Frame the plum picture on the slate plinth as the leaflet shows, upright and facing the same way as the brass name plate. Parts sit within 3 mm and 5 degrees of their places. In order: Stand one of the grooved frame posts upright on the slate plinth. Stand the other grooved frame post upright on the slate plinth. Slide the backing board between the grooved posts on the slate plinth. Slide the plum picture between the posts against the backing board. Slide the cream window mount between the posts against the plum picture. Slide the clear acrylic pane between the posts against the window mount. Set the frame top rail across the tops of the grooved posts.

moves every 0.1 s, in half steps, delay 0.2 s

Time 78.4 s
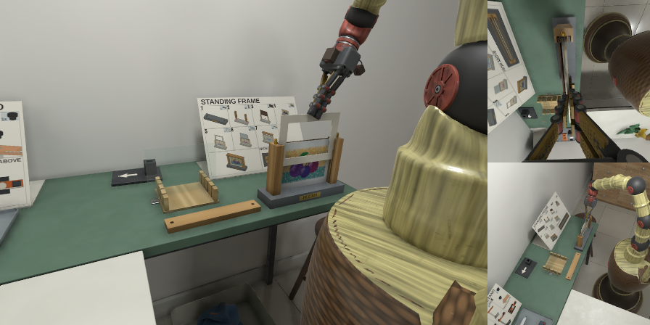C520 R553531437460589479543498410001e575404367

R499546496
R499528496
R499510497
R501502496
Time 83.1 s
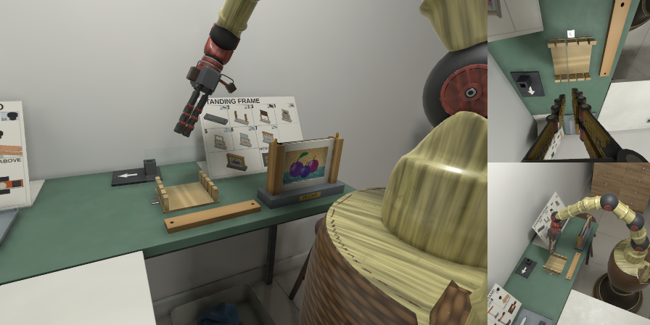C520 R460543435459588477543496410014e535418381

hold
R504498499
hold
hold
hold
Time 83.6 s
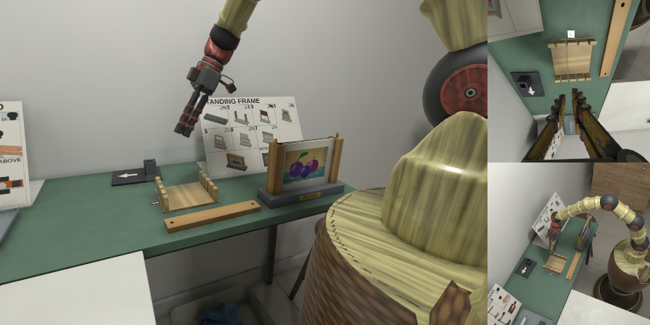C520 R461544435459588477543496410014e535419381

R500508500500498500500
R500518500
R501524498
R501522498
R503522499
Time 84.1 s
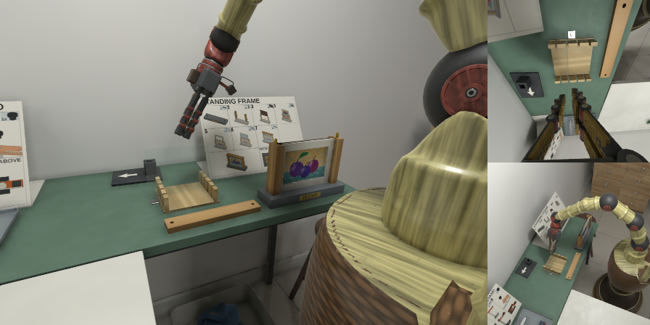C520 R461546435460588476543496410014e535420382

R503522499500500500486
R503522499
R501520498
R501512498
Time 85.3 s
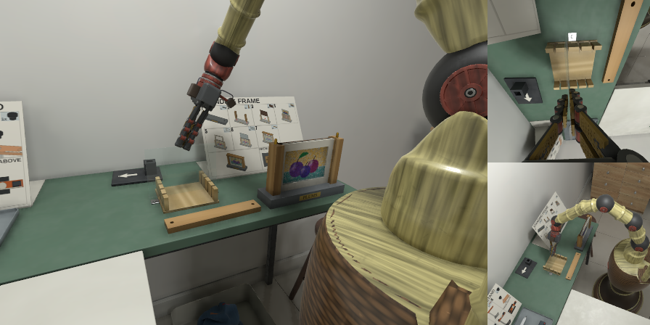C520 R460554435460588476543496410002e533424385

R503430499
R501410498
R501394498
R503390499
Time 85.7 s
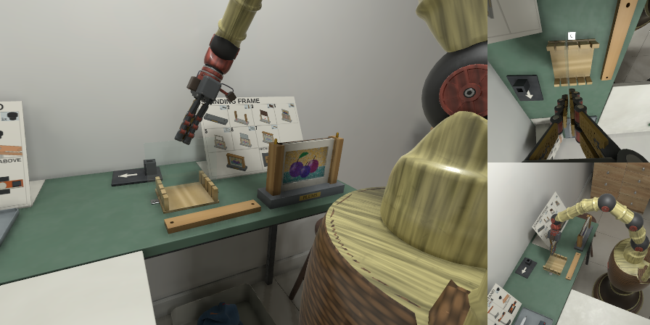C520 R461545435460588477543496410002e536418380

R511388499
R523386500
R543392498499500502500
R564398499
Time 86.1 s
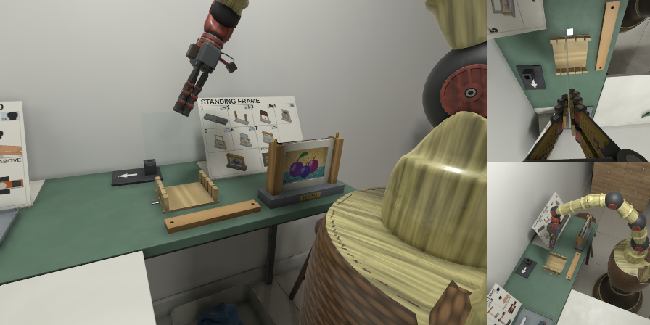C520 R461526435460589477543496410002e540412375

R583412499
R593424500500500500500
R601440501
R608450501500498500500
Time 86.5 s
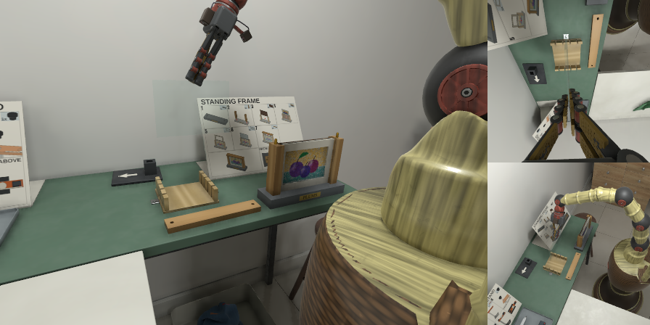C520 R475505435459588477543497410002e552403364

R612460500
R614466499
R616472500503500499500
R618478500
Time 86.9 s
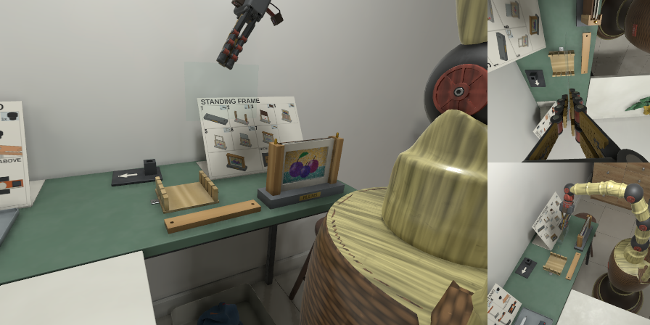C520 R496495435458588477543497410002e561399357

R619484498
R619490498
R619498498
R619504498501498498500
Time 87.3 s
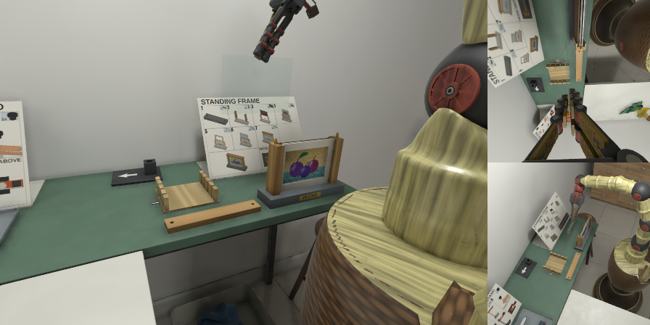C520 R517491435458588479543499410002e566397352

R616514500
R611526498501500498500
R590546497
R564560499
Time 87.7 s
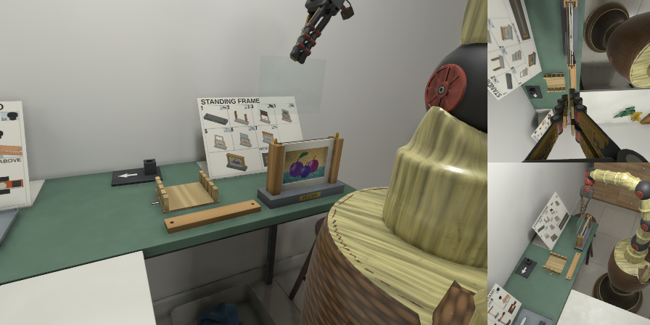C520 R540492436457588479543499410002e572397351

R534558499
R513546498
R501524496
R499506496502500501500
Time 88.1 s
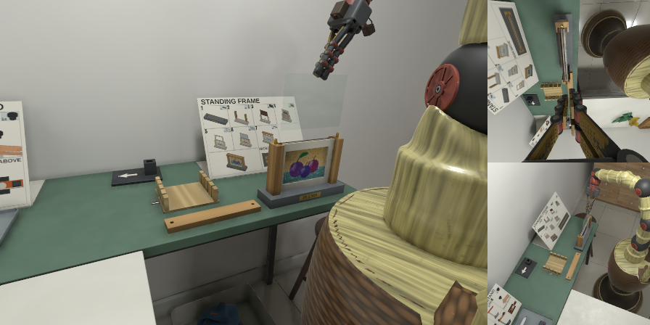C520 R554503436458588478543499410002e575399355

hold
hold
hold
R501498498e500496506
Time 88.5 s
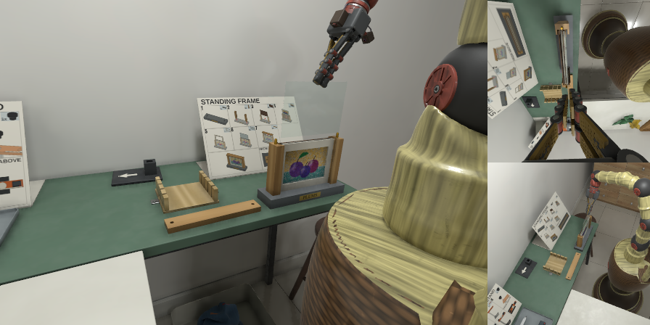C520 R554506436458588479543499410002e575399356

hold
hold
R500506494
R500512494
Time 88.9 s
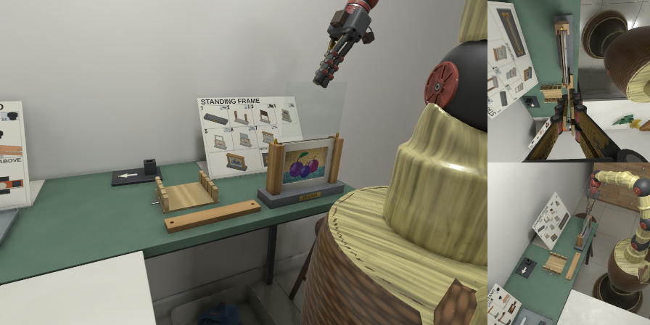C520 R554506436458588479543499410002e575399356

R499516496
R501514498
R499512497
R499510496
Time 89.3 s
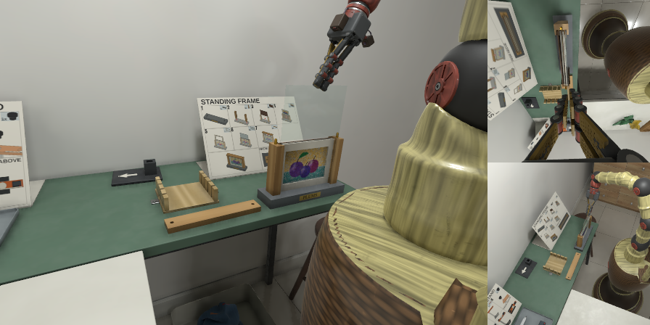C520 R554509435458588479543499410002e575399357

R499510496
R501510496
hold
R501500496
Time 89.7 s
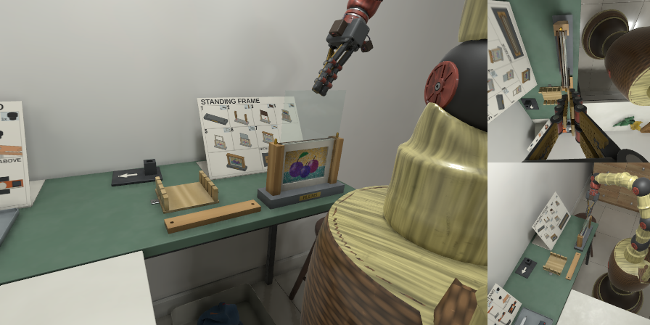C520 R554512435458588479543499410002e575400359

hold
hold
hold
hold
R499496497
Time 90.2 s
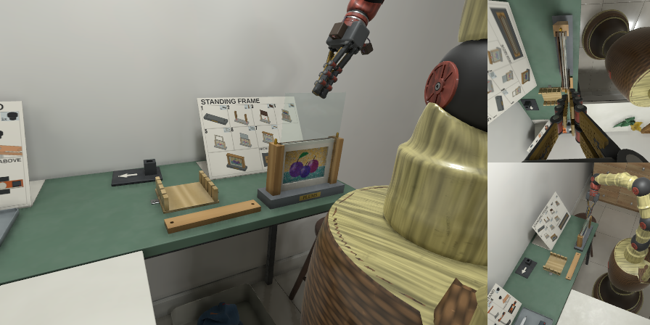C520 R554513435458588479543499410002e575400359

R498496495
hold
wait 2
R501510498
R500528500501500498500
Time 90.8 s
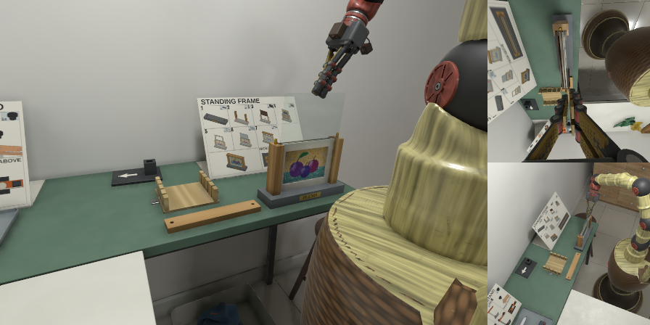C520 R554513435458588479543499410002e575400359

R500554500
R500572500
R499584497500500500500
R501584498
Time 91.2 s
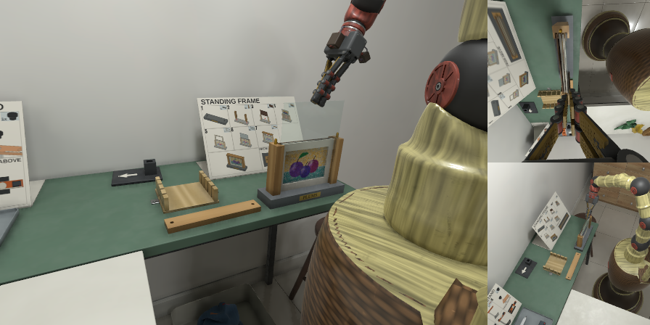C520 R554521435458588479544499410002e575401362

R501578496
R501566496
R499546496
R501528496
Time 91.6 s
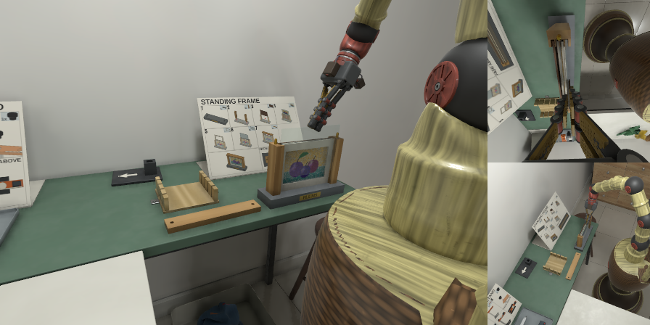C520 R554540435458588478544499410002e576408373

R501512496
hold
hold
hold
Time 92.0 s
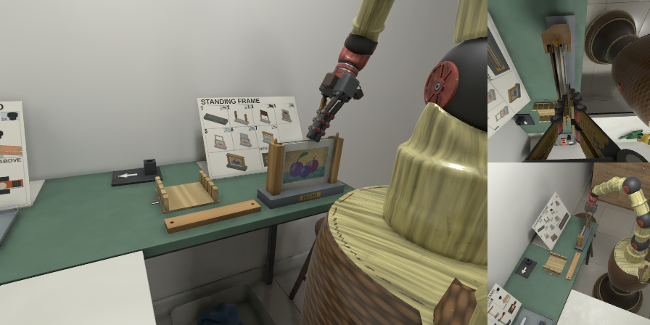C520 R554545435458588479544499410002e577410375

R499496497500500500510
R499496497500500500508
hold
R501496498
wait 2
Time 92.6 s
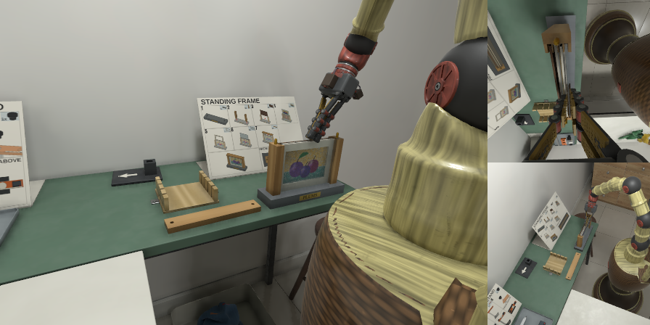C520 R554544435458588479544499410014e577410375

hold
hold
R503480499
R503462499500500500540
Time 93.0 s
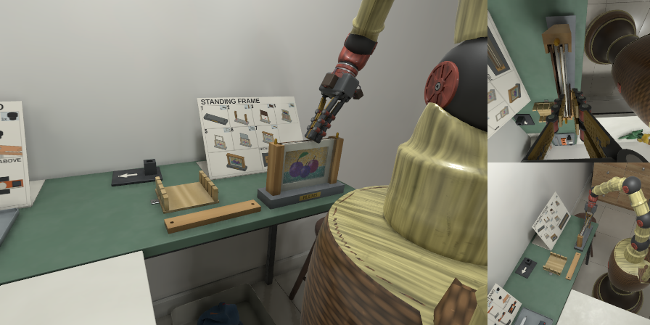C520 R554544435458588479544499410014e577410375

R501438496501500498540
R494426492501500496540
R470428483505500491540
R443446468507500486540
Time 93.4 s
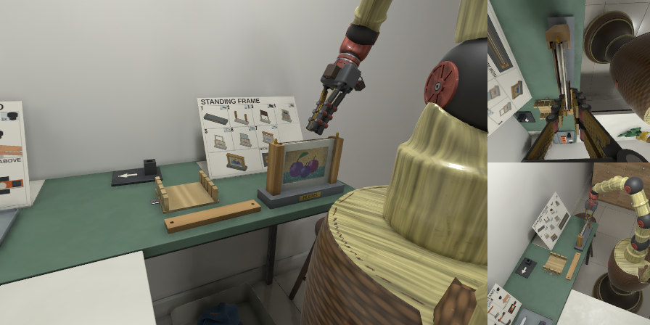C520 R554536435459589479543499410014e576407372

R418468455509498480540
R405486451512498477537
R402504447513498475500
R402514447513500475500
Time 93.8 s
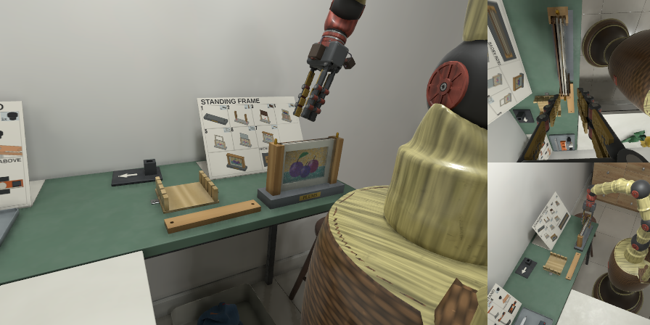C520 R542527429470594484544499410042e571401357

R406524449515500475500
R406530449514500477500
R407536449512500477500
R409542450512500477500
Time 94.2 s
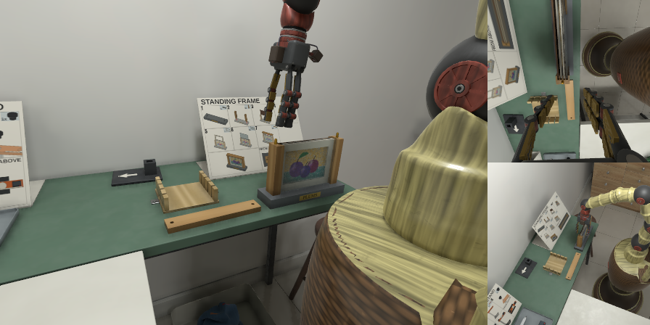C520 R520532418491599495544500410066e562399347

R412550453512498477500
R416558454512498477500
R421566458513500475500
R427572460513500475500
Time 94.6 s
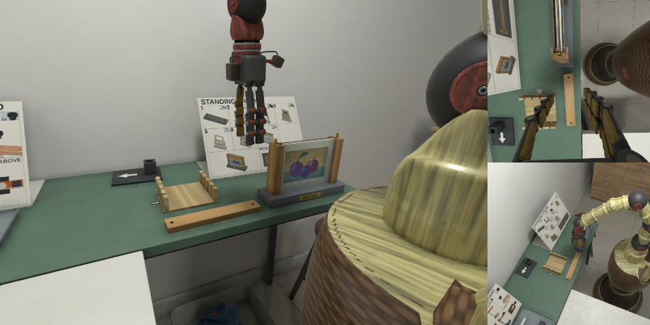C520 R504541410507600503545500411066e553401348

R438582466512500477500
R450590472512500477500
R467594478511500480500
R479588487509500486500
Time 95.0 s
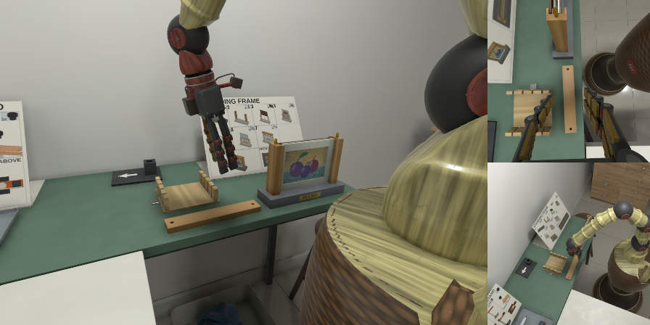C520 R488559402528595514545499411066e526413355

R492570493504500493500
R499546497
R503522499
Re482504511
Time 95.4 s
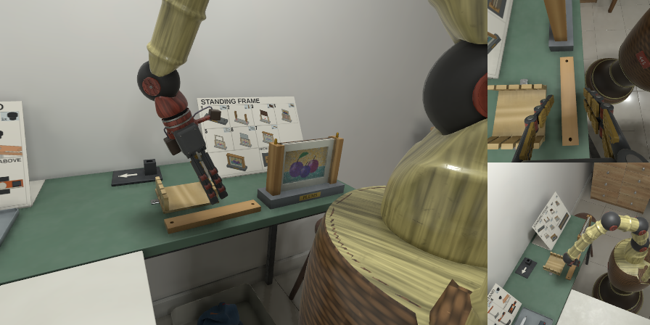C520 R484573400536592517545500411066e514423358

hold
R502498501500500500500
hold
hold
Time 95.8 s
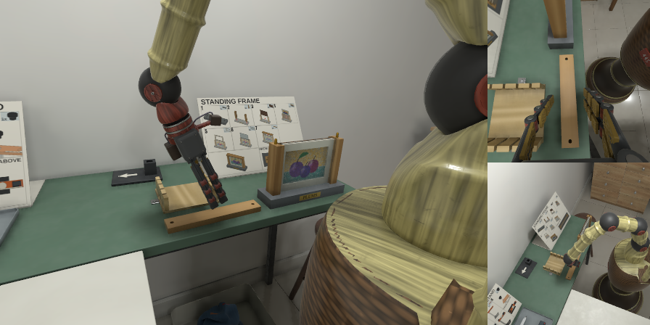C520 R484575400535592517545500411066e512424359

hold
R504496501
R506496502
R506496502
hold
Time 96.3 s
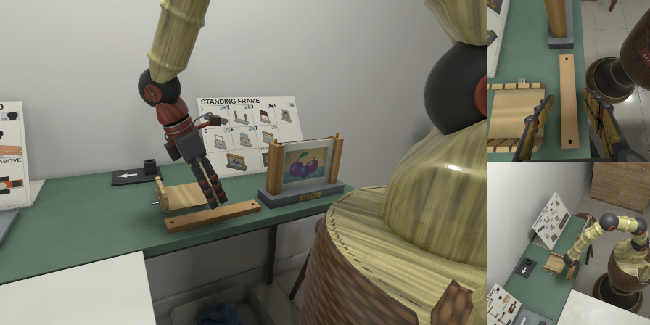C520 R485575400535592517545500411066e512424359

hold
hold
R504510501500498500500
R503526503
R505542504
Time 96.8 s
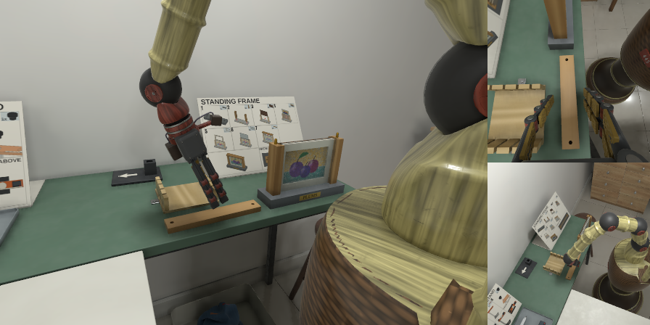C520 R485575400535592517545500411066e512425359

R501546504
R504542501
R503532499
R504516499
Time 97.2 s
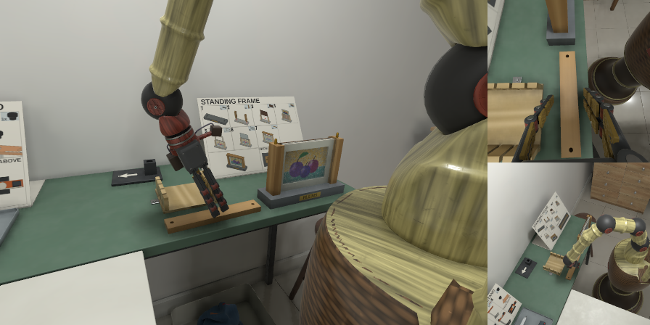C520 R485584401535592518546499411066e507431362

hold
hold
R503496499500500500467
hold
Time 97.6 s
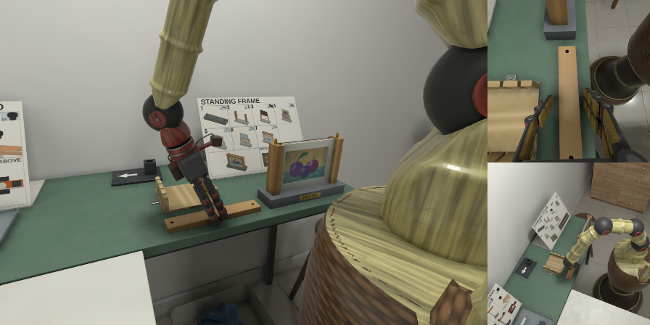C520 R485588401535592518546500411066e506432363

hold
hold
hold
hold
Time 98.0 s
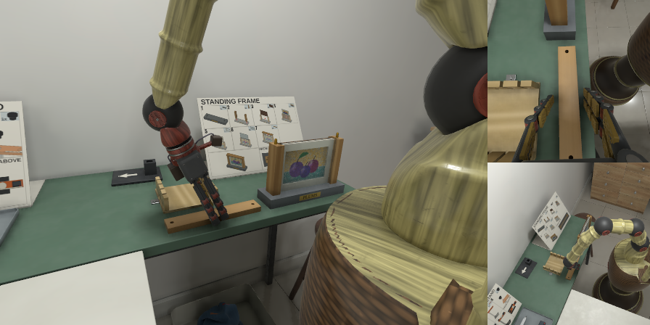C520 R485588401535592518546499411066e506432363

hold
hold
hold
hold
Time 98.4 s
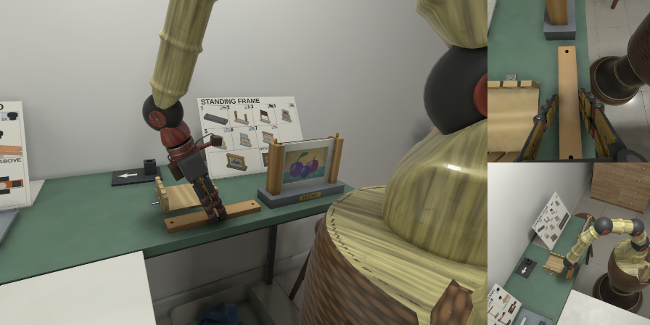C520 R485588401535592518546499411043e506432363

hold
hold
hold
hold
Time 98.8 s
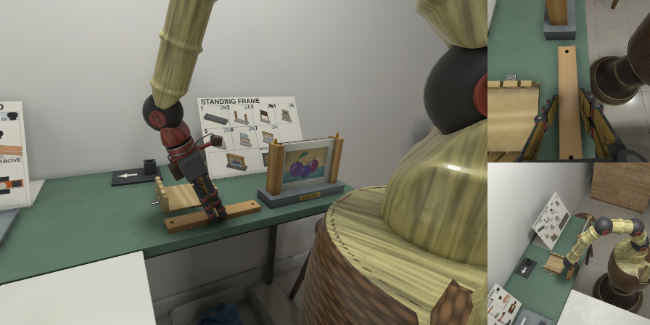C520 R485588401535592518546499411043e506432363

R502480501
R502460501
R500434500
R503420499
R503412499
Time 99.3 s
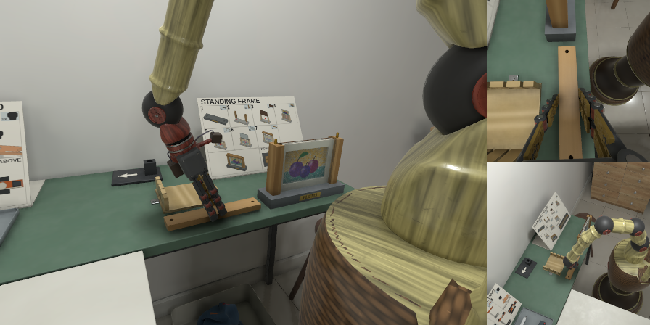C520 R485583401535592518546500411043e509428361

R503410499
R503410499
R502406501
R508398503
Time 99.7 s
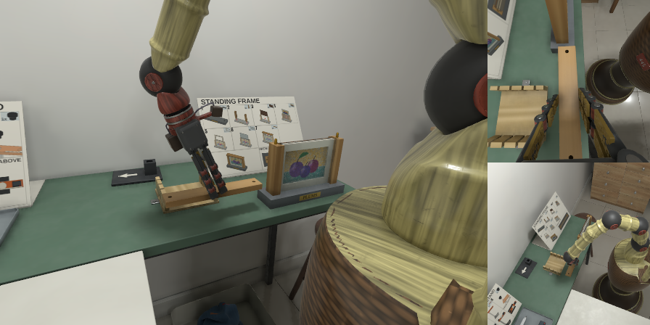C520 R485566400535592518546500411043e518417356

R514390507
R529388514
R541390522
R557398530500502500500
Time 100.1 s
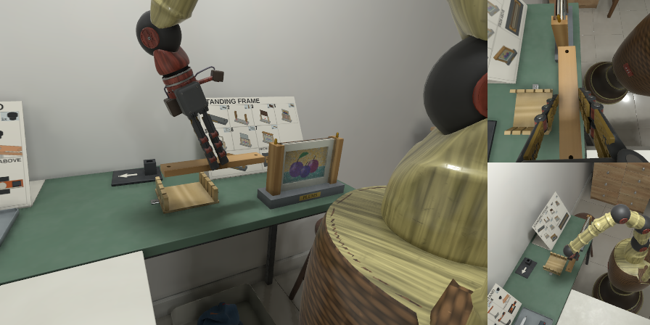C520 R486546401535592518546500411043e530408350

R567408538
R580422544501502498500
R587434549
R594448553
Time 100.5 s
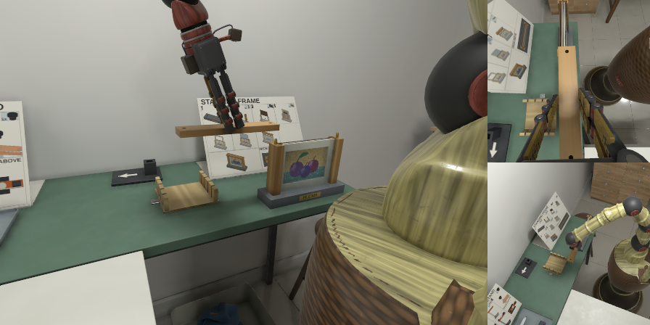C520 R498526408534592517546500411043e545400345

R598458554501502498500
R601470556
R603482556
R605496557
